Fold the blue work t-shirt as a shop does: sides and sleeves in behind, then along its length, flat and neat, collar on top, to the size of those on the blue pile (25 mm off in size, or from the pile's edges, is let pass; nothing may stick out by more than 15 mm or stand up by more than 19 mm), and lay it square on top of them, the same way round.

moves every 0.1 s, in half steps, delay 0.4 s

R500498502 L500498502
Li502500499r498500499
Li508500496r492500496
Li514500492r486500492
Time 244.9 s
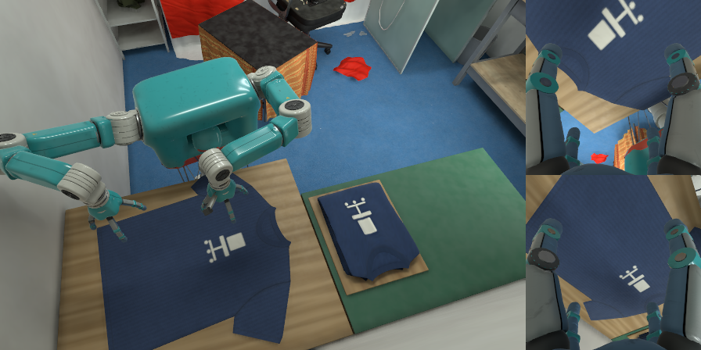C560 R395703332501600500591500541126t500427623i572500623m500572623r428500623e330664362 L470715350499600500409499458126t500573623i573500623m500427623r427500623e525670397

Li519500488r481500488
Li514500491r486500491
Li511500492r489500492
Li505500496r495500496
Li504500497r496500497
hold
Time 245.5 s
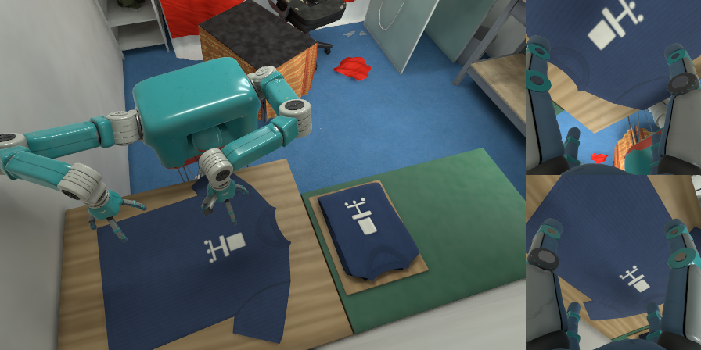C560 R395703332501600500591500541126t500427623i572500623m500572623r428500623e330664362 L470715350499600500409499459126t500573623i585500617m500427623r415500617e525670397

Ri502500499r498500499
Ri509500496r491500496
Ri512500494r488500494
Ri519500488r481500488
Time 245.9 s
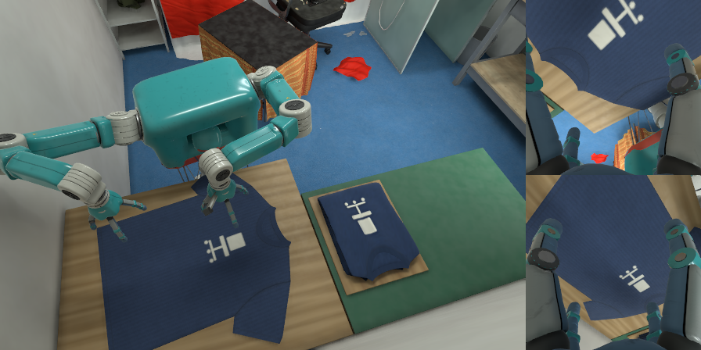C560 R395703332501600500591500541126t500427623i572500623m500572623r428500623e330664362 L470715350499600500409499459126t500573623i597500608m500427623r403500608e525670397

Ri515500490r485500490
Ri511500492r489500492
Ri506500495r494500495
hold
hold
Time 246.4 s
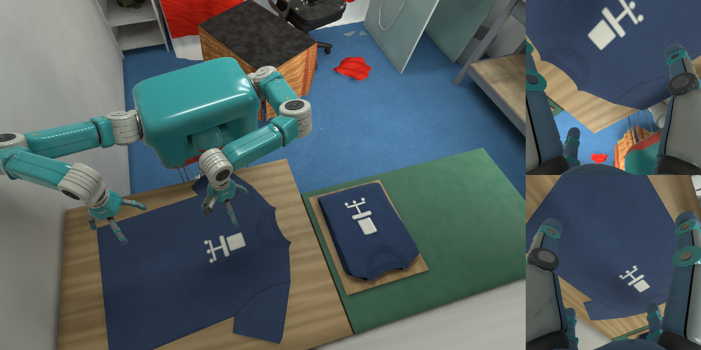C560 R395703332501600500591500541126t500427623i584500618m500572623r416500618e330664362 L470715350499600500409499459126t500573623i597500608m500427623r403500608e525670397

R498498502
R496498501500498500500 L500496502500502500500
R494500501500496500500 L501496504500504500500
R494502501500492500500 L503498506500506498500
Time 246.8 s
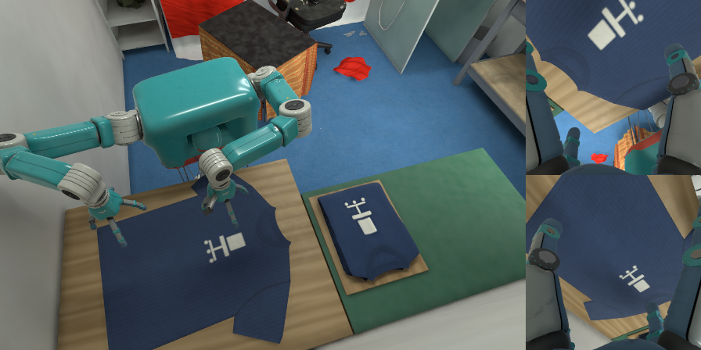C560 R395703332501600500591500541126t500427623i595500609m500572623r405500609e330664362 L470715350499600500409499459126t500573623i597500608m500427623r403500608e525670397

R492506501500488500500 L505500509500510498500
R488508502500486500500 L506498511500514498500
R484510502500484500500 L508498511502516498500
R482514501500482500500 L510498513502518498500
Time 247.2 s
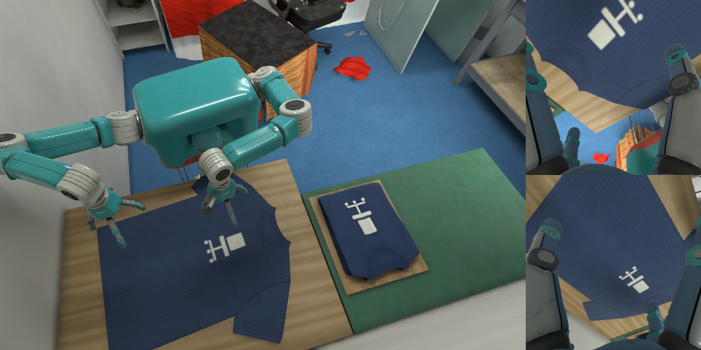C560 R394704332501600500590500543126t500427623i596500609m500572623r404500609e329664362 L470715350499600500408499461126t500573623i597500608m500427623r403500608e525670397

R482516499500478500500 L510500515502520498500
R480516499500476500500 L511500519502522498500
R476518502500474500500 L513500518502524498500
R476518502500474500500 L513498518500526498500
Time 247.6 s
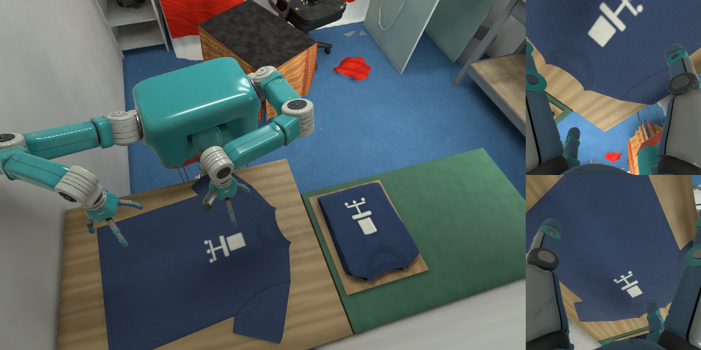C560 R391706332501600500585500553126t500427623i596500609m500572623r404500609e327666363 L472715352501600501404501471126t500573623i597500608m500427623r403500608e527670397

R478518499500474500500 L513500518500526498500
R478520499500474500500 L513500518502526498500
R476520500500472500500 L513500518502526498500
R476518500500472500500 L513500520501526496500
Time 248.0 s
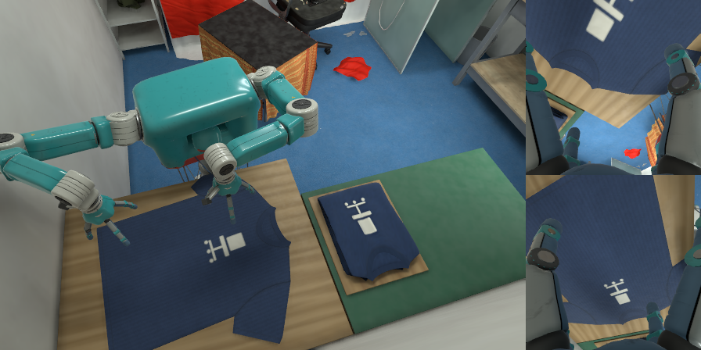C560 R387711331501600500573500568126t500427623i596500609m500572623r404500609e324668365 L475715356503600501401503488126t500573623i597500608m500427623r403500608e530670398

R476518502500474500500 L513500520501524496500
R476518502500474500500 L513498518502524498500
R478518499500474500500 L513498518502526498500
R478518499500474500500 L513500518502526498500
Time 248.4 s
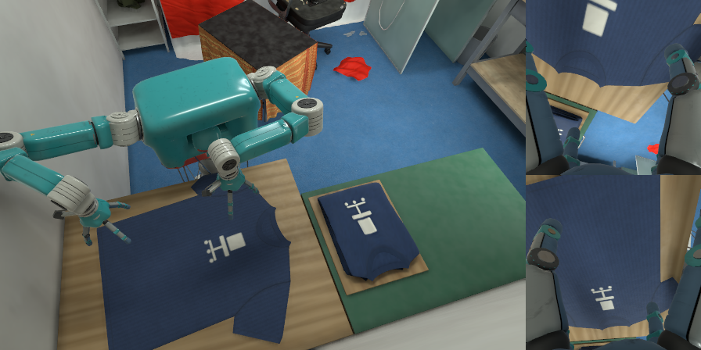C560 R382716331500600500558500582126t500427623i596500609m500572623r404500609e320671368 L478716359505600501400505508126t500573623i597500608m500427623r403500608e534671399

R476520500500472500500 L513500518501526496500
R476520500500472500500 L513500518501526496500
R478518499500474500500 L513500518502524498500
R478518499500474500500 L513500518502524498500
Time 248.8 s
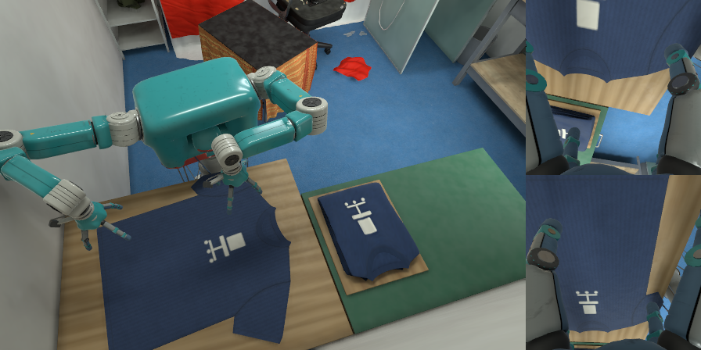C560 R377720330500600500540500592126t500427623i596500609m500572623r404500609e317673371 L481716363507600500404507527126t500573623i597500608m500427623r403500608e538671401

R476520502500474500500 L513500518502526498500
R476520502500474500500 L511498519502526498500
R478518499500474498500 L511500519502524498500
R478518499500474500500 L513500518499524496500
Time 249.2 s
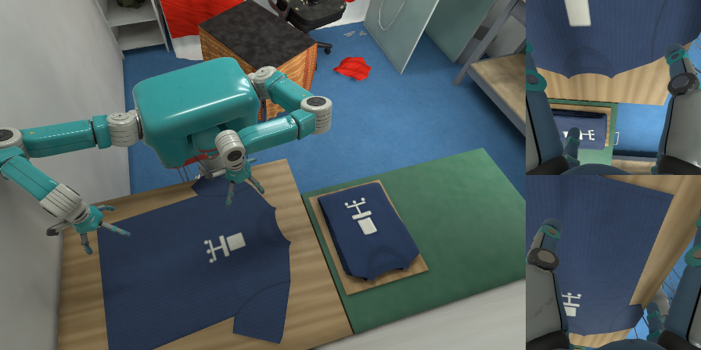C560 R372725330500600500520500598126t500427623i596500609m500572623r404500609e315675375 L484717367510600500411509545126t500573623i597500608m500427623r403500608e541672402

R478516499498474500500 L513500518499524496500
R480514501500476500500 L511498517502522498500
R484514500500482500500 L510498513502518498500e509494509
R486512500500484500500 L508500511502516498500e510490511
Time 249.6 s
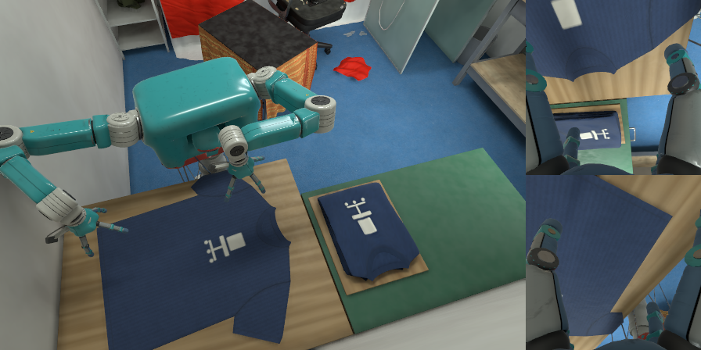C560 R366730330500600500500500600126t500427623i596500609m500572623r404500609e312677378 L487717371511599498422510562126t500573623i597500608m500427623r403500608e544673404

R488508502500486500500 L506498511502514500500e508488511
R490506501500490500500 L505498509500510500500e506484511
R494504501500492500500 L505498505500506498500e503488508
R496500501 L503498504500504500500
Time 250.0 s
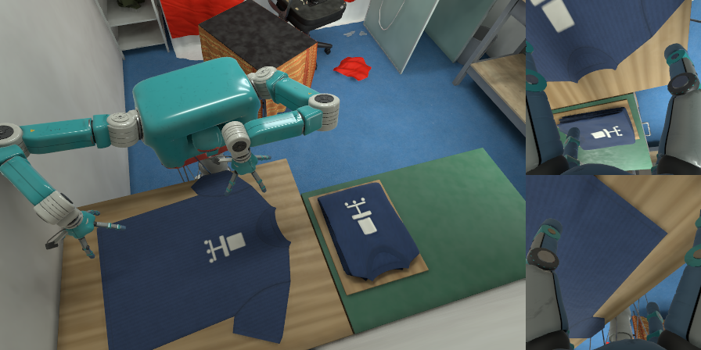C560 R362734329500600500484500599126t500427623i596500609m500572623r404500609e311678380 L489718374513599497433511573126t500573623i597500608m500427623r403500608e547673406

R496498501 L501498504500502500500
R498498500
hold
L498498500
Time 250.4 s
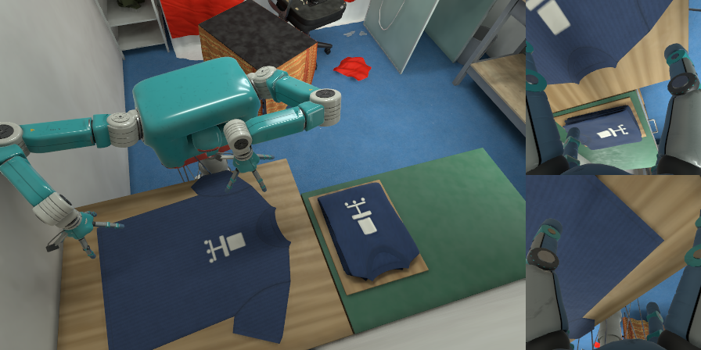C560 R361735329500600500476500597126t500427623i596500609m500572623r404500609e310678382 L490718375513599496439511578126t500573623i597500608m500427623r403500608e548670408

hold
hold
R500496502
R500494502 L498494502
hold
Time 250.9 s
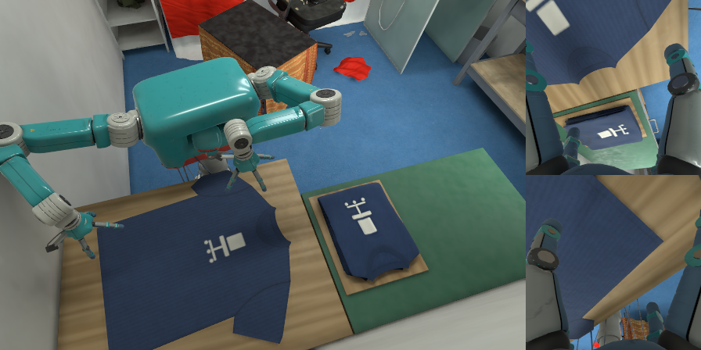C560 R360735329500600500476500597126t500427623i596500609m500572623r404500609e310678382 L490718375514599496439512578126t500573623i597500608m500427623r403500608e548670408

hold
Rt500501500m500499500 L500498502t500499500m500501500
R498498502500498500500t500509500m500491500 L500500502t500491500m500509500
R496500503t500512500m500488500 L500504502500502500500t500488500m500512500
R494504501t500511500m500489500 L501508504t500489500m500511500
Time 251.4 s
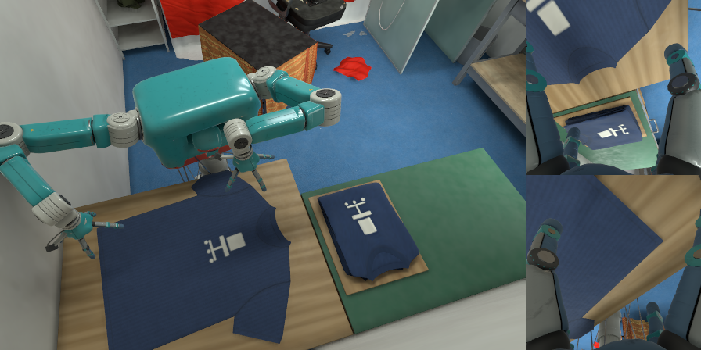C560 R360735329500600500476500597126t500427623i596500609m500572623r404500609e310678382 L490717375514599496439512578126t500573623i597500608m500427623r403500608e548670408

R494508499t500508499m500490499 L501512506500502502500t500492500m500511500
R492512499500498500500t500506500m500489500 L503518506502504502500t500494500m500511500
R490516500t500505500m500489500 L503524506502506502500t500495500m500511500
R488520500498498500500t500506500m500488500 L503528508501506504500t500495500m500511500
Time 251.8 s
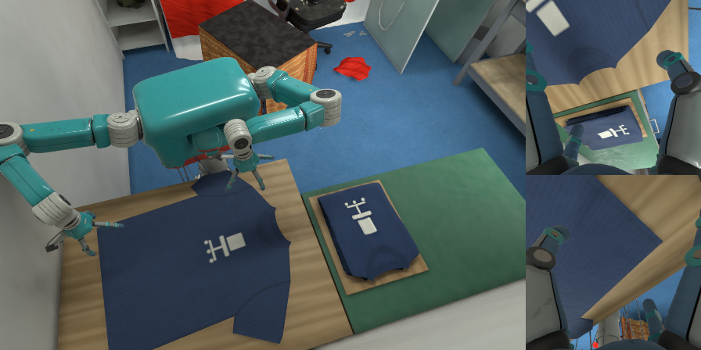C560 R360735329500600500475500597111t500437624i596500609m500562624r404500609e310678382 L490718376514599496440512579112t500563624i597500608m500437624r403500608e549670408

R488522500498496498500t500507500m500489500 L503532510501506504500t500494500m500511500
R488522500500496498500t500508500m500489500 L505538509503508504500t500493500m500511500
R486526498500496500500t500508500m500488500 L505540507503510504500t500492500m500512500
R488528498t500508500m500495500 L503540508501508504500t500492500m500507500
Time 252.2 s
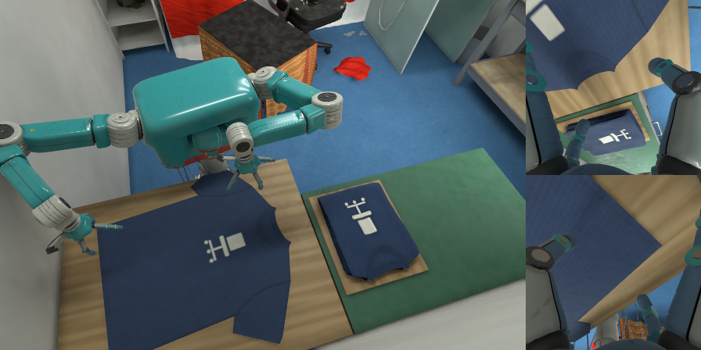C560 R358739329500600500474500597091t500445623i596500609m500550623r404500609e310678383 L491723377512599497442510581091t500555624i597500608m500450623r403500608e550673408

R488526500500496500500t500507500m500494500 L503540510501508504500t500492500m500506500
R488526500t500511500 L503540510503508504500t500489500m500504500
R490526500500496500500t500508499i499500501m500486497r501500501 L503540508503508504500t500497499m500507498
R492526499t500502500i501500500m500498500r499500500 L501540506501510504500t500485496i498500502m500523492r502500502
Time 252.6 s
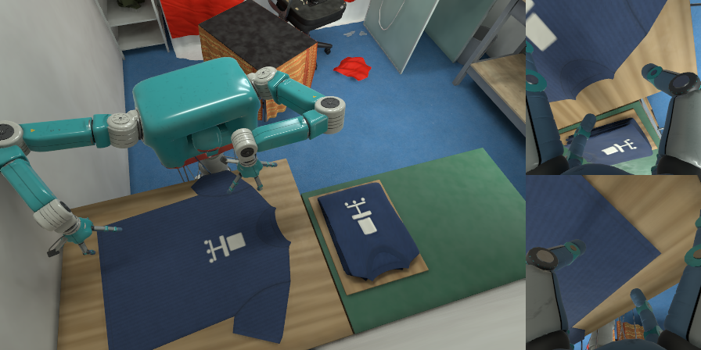C560 R355745328500600500471500596069t500455623i596500609m500537624r404500609e309679384 L492732378509600497447507584070t500546624i597500608m500462624r403500608e553679408

R492528501500496500500t500505499m500493498 L503540506501510504500t500496499i499500500m500504499r501500500e509522503
R492528501500496500500t500502500m500504501 L503540506503508504500t500486496i498500502m500514495r502500502
R494526499498496500500 L501540506503508504500t500502502i501500499m500489504r499500499
R496528501 L501540504501508504500i503500497r497500497
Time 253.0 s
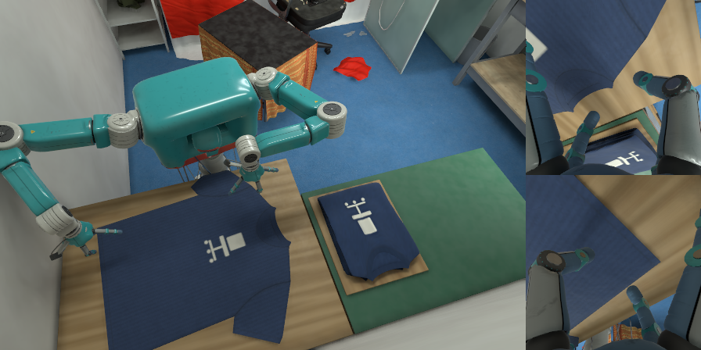C560 R353752328500600500469500595049t500465623i596500609m500528622r404500609e310679383 L493743380505600498453504588049t500535623i596500608m500473622r404500608e556687408

R496528503500496500500 L503540504501508504500i502500498m500488503r498500498
R498526502 L501540504503508504500i502500498r498500498
R498528500500498500500m500501500 L501540504502508502500i503500497r497500497
R498528500 L500540502500506502500i503500497r497500497
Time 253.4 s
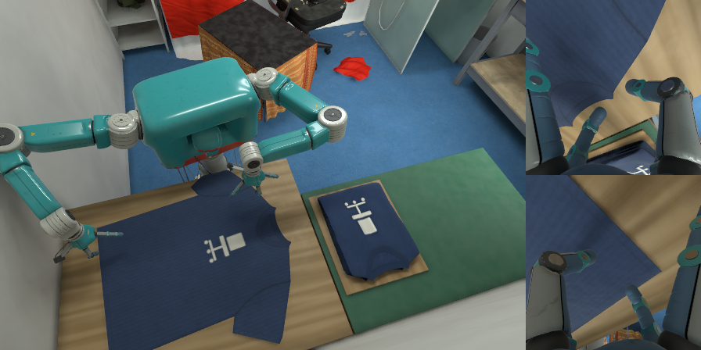C560 R352758327500600500466500594050t500467623i595500610m500531623r405500610e310680382 L493751380503600499458502591038t500528622i594500610m500476621r406500610e558691408

R498528500 L498540502500504502500
R500526502 L498538502500504502500r498500498
R498524502 L500536500
R498520500 L500530500
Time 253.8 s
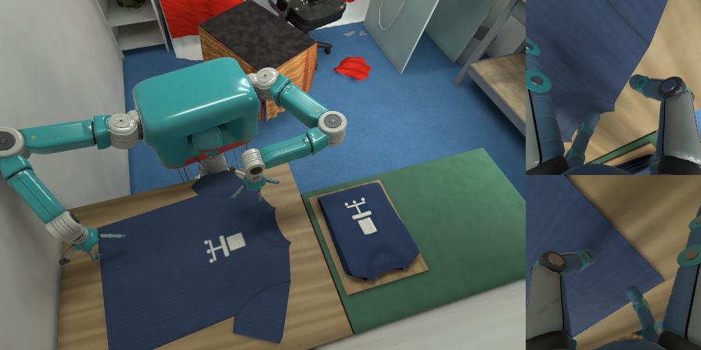C560 R351765328500600500464500593051t500467623i595500610m500532623r405500610e311680380 L493761381501600500463500593050t500532623i594500610m500468623r406500610e559697409

R500518500 L500524502
R500514502 L500520502
R500510502 L498516502
R500506502 L498510500
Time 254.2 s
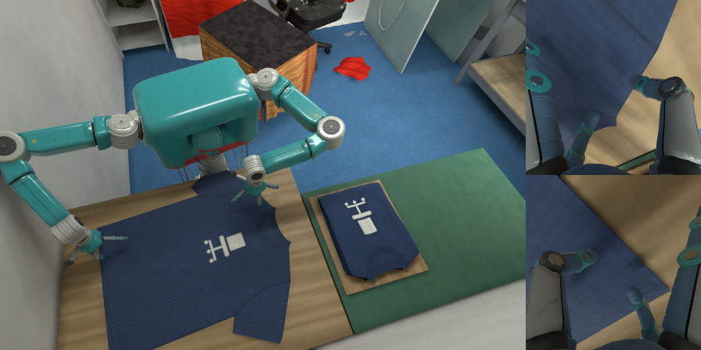C560 R351771327500600500464500593052t500467623i595500610m500532623r405500610e312681377 L493770381500600500465500594051t500532623i594500610m500468623r406500611e559703409

L500504500
hold
L500498502
R498498500
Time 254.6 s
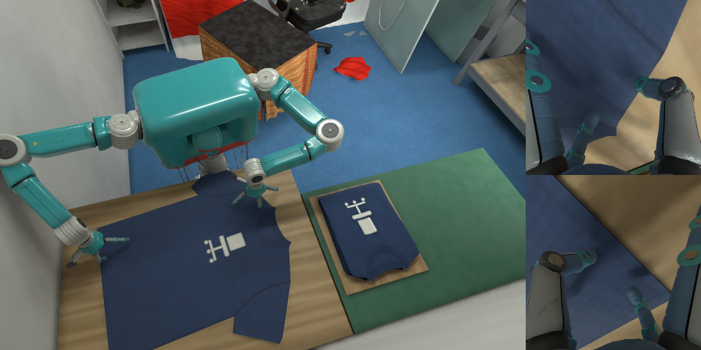C560 R351775328500600500464500593052t500467623i595500610m500532623r405500610e313681375 L493774381500600500465500594051t500532623i594500610m500468623r406500611e559706409

hold
R500500502
R500504502 L500504502
R500510502 L500512502
R498514500 L498516500
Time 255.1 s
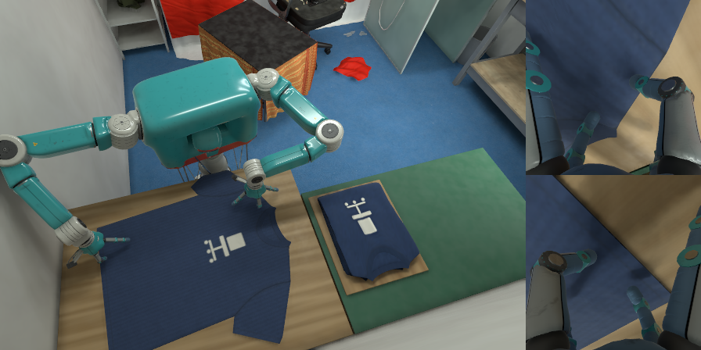C560 R351775327500600500464500593052t500467623i595500610m500532623r405500610e313681375 L493775381500600500465500594051t500532623i594500610m500468623r406500611e558707409

R498514500 L498514500
R500510500 L500510500
R500504502 L500506502
R500502502 L500504502
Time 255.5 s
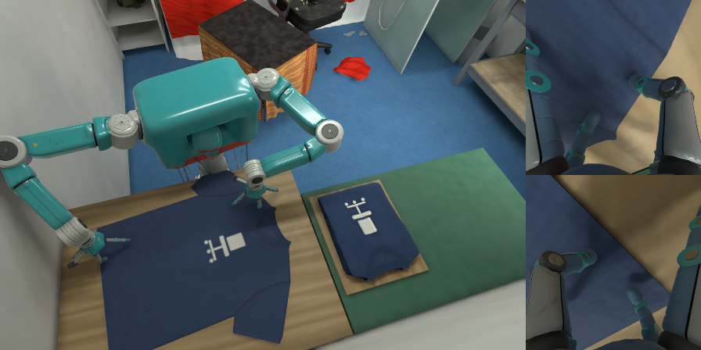C560 R351776328500600500464500593052t500467623i595500610m500532623r405500610e313682374 L493777381500600500465500594051t500532623i594500610m500468623r406500611e558708409

R500504500
hold
R500502502t500500501 Lt500501500m500499501
Rm500499500
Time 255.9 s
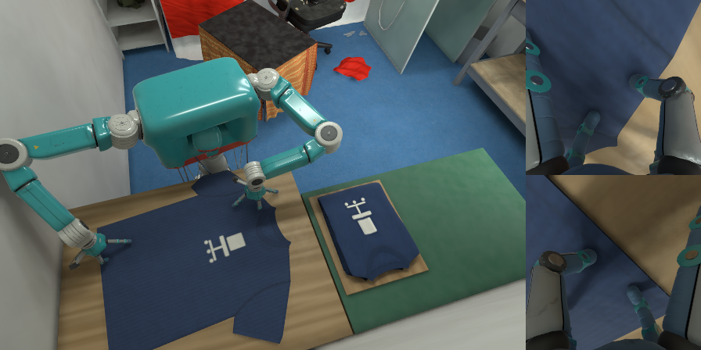C560 R351779327500600500464500593052t500467623i595500610m500532623r405500610e314682373 L493779381500600500465500594050t500532623i594500610m500468623r406500611e558709409

Rt500504499i500500499m500493498r500500499 L500504502
Rt500508498i497500502m500487497r503500502
Ri495500504m500490498r505500504
Rt500504499i496500503m500495499r504500503 Lm500499502
Rt500502501m500500501
Rt500500501i501500499r499500499
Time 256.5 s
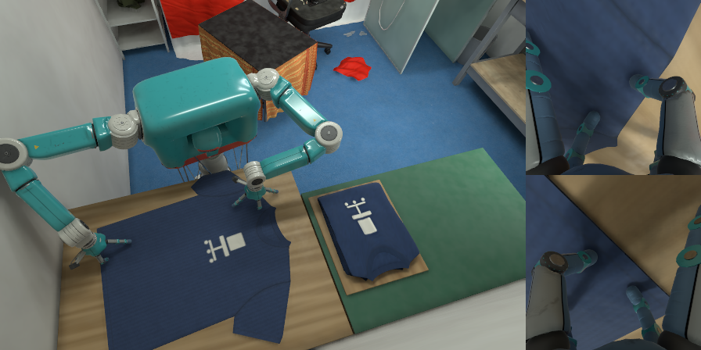C560 R351779327500600499464501593047t500469623i594500611m500529622r406500611e314682373 L493779381500600500465500594051t500532623i594500610m500468622r406500611e558709409

Ri504500497m500502502r496500497
Ri506500496r494500496 Lm500498501
Ri506500495r494500495
Ri505500496r495500496
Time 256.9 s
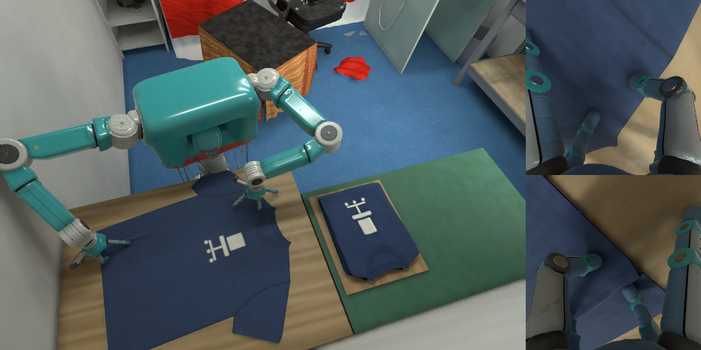C560 R352779327500600499464501593035t500474622i586500617m500523621r414500617e314682372 L493779381500600500465500594051t500532623i594500610m500468623r406500611e558709409

Rt500505499m500495498 Lt500495500i502500498m500505501
Rt500516494i499500501m500480491r501500501 L500504502m500505500
R498502500t500526486i497500503m500467478r503500503 L500502502t500495500
Rt500527482i495500504m500465472r505500504 Lt500495500m500506500
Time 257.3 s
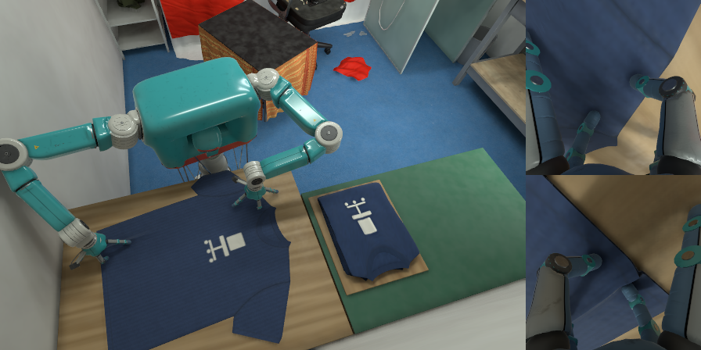C560 R352779327500600499464501593035t500474622i590500614m500523622r410500614e314682373 L493779381500600499465501594051t500533623i594500610m500468623r406500611e558709409

Rt500519488m500476482 Lt500495500
R500500502t500517490i497500502m500479484r503500502 Lt500495500m500505500
R500502502t500518489i497500502m500477483r503500502 Lt500495500m500505500
R498502502t500522485m500474479 Lt500495500m500505500
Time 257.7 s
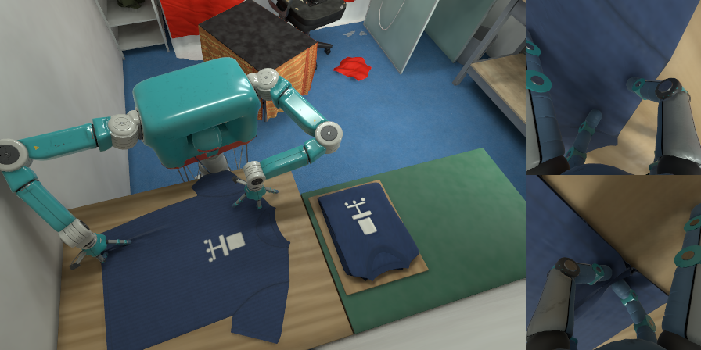C560 R351780327500600500464500593001t500490615i590500614m500505613r410500614e314682372 L493779381500600500465500594043t500528623i594500611m500471623r406500611e558709409

R498502502t500523484i498500501m500473478r503500502 Lt500495500m500505500
Rt500525483i498500501m500472476r503500502 Lt500495500m500505500
Rt500525481i497500502m500471474 Lt500495500m500505500
Rt500526480i496500502m500470472 L498504502t500495500m500505500
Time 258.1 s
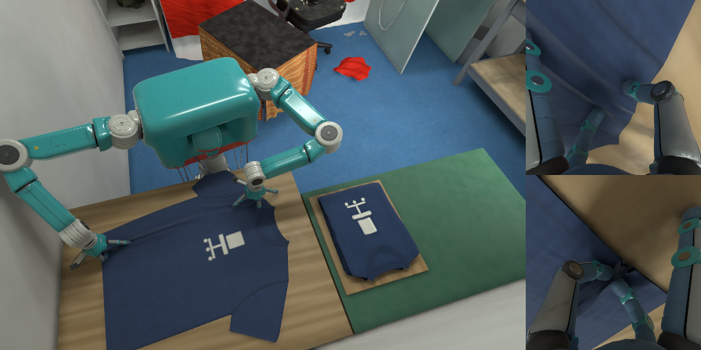C560 R351780327500600500464500593000t500490618i586500617m500504615r414500617e314682372 L493779381500600500465500594032t500522623i594500611m500476623r406500611e558709409

Rm500469471 Lt500495500m500505500
R498504502t500526479i498500501 Lt500495500m500505500
R498502502i498500501m500469470 L500502502t500495500m500505500
Ri497500501 Lt500495500m500505500
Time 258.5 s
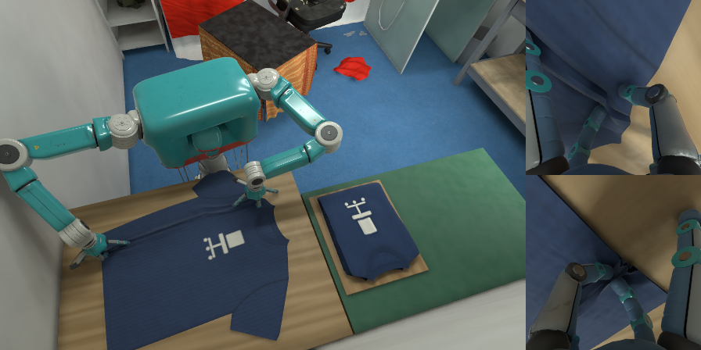C560 R351780327500600499464501593000t500491620i583500618m500504617r416500618e314682372 L493779381500600500465500594022t500516623i594500611m500480623r406500611e558709409

Rt500526478i498500501m500468469 Lt500495500m500505500
Ri498500501 Lt500495500m500505500
Ri498500501 Lt500495500m500505500
Lt500494500m500501500
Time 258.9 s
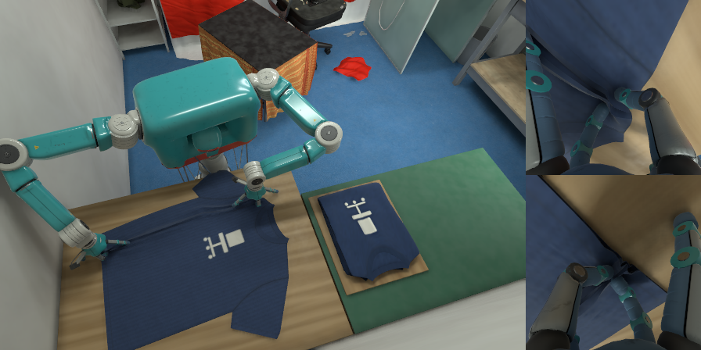C560 R351779327500600499464501593000t500492621i580500620m500505618r416500618e314682372 L493779381500600500465500594012t500510623i594500611m500485623r406500611e558709409

R498502502 Lt500494499
Ri499500500 Lt500489494i501500499m500516492r499500499
L500502500t500478483i499500501m500533477r501500501
Lt500470471i497500503m500543458r503500503
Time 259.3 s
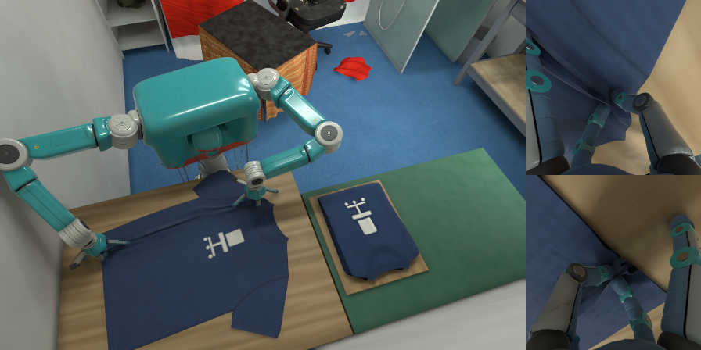C560 R351779327500600499464501593000t500492621i577500621m500504619r416500618e314682372 L493779381500600500465500594005t500506624i594500611m500488624r406500611e558709409

Lt500470470i495500504m500543457r505500504
L500502502t500470471i494500504r506500504
Li495500504m500542458r505500504
L500502502i495500503r505500503
Li495500503r505500503
